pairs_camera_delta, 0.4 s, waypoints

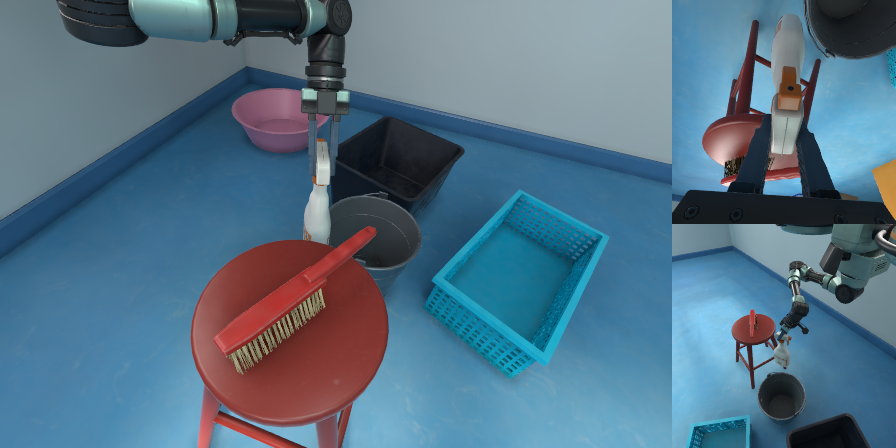R -26 -104 588, -5 93 37, 99 0 15, 24. Camera 882, 9 -69 -71

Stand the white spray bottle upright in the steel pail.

position x=+68 y=-39 z=+41 rotation rx=+1.1 ry=-10.0 rz=-11.3 grip=-24
